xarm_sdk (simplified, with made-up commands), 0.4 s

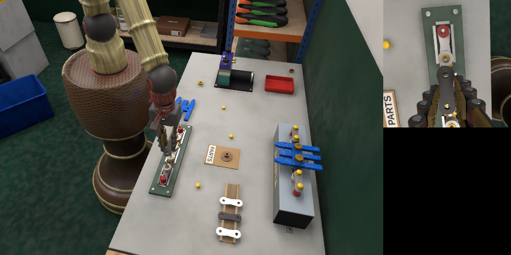R 385 -384 915, 0 0 -100, -99 10 0, 21. Base. Camera 562 -970 1623, -11 69 -72, 99 16 0
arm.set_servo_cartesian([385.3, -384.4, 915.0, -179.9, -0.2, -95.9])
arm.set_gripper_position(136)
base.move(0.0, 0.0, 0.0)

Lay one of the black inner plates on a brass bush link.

arm.set_servo_cartesian([384.0, -392.6, 911.2, -179.6, 0.0, -95.2])
arm.set_gripper_position(1)
base.move(0.1, 0.1, 0.0)
